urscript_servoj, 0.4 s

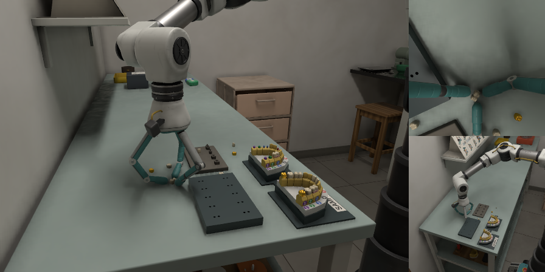R joints 88 18 -114 69 -83 66 -78, 589 -25 -20, 0 0 -100, 61 -79 0, 20, tips 0 -17 168, 14 8 167, -14 8 167. Torso joints 402. Base. Camera 606 518 311, -15 -92 -36, -99 16 -1
servoj([1.5434, 0.3170, -1.9823, 1.1983, -1.4563, 1.1601, -1.3572])
rq_move(226)
set_thumb([0.000, -0.017, 0.168])
set_index([0.014, 0.008, 0.167])
set_middle([-0.014, 0.008, 0.167])
set_torso([0.402])
set_base([0.000, 0.000, 0.0000])

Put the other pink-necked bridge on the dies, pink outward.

rq_move(245)
set_thumb([0.000, -0.009, 0.168])
set_index([0.007, 0.004, 0.168])
set_middle([-0.008, 0.005, 0.168])
set_base([0.000, 0.000, -0.0003])
